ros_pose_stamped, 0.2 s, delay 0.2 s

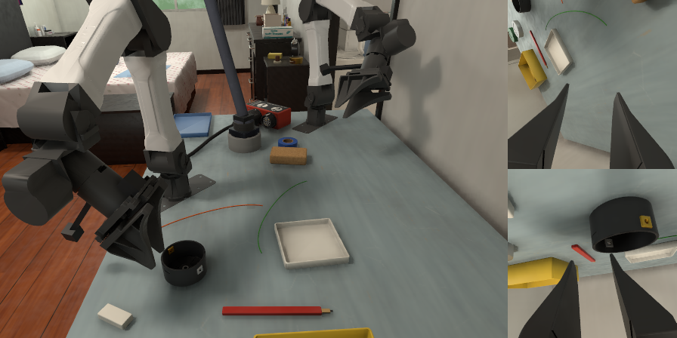R 269 -492 67, 58 39 -71, -58 81 -3, 35. L 273 77 156, 13 -73 -67, 15 68 -72, 46. Camera 669 -680 441, -60 64 -48, 74 67 -3
right_pose: {position: {x: 0.2695, y: -0.4917, z: 0.0673}, orientation: {x: -0.289, y: 0.879, z: 0.101, w: 0.365}}
right_gripper: {position: 0.0350}
left_pose: {position: {x: 0.2730, y: 0.0775, z: 0.1559}, orientation: {x: 0.043, y: 0.913, z: -0.396, w: 0.092}}
left_gripper: {position: 0.0460}

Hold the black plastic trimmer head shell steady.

right_pose: {position: {x: 0.2795, y: -0.4886, z: 0.0620}, orientation: {x: -0.273, y: 0.867, z: 0.129, w: 0.397}}
left_pose: {position: {x: 0.2778, y: 0.0113, z: 0.1452}, orientation: {x: 0.290, y: 0.879, z: -0.365, w: 0.101}}
left_gripper: {position: 0.0390}
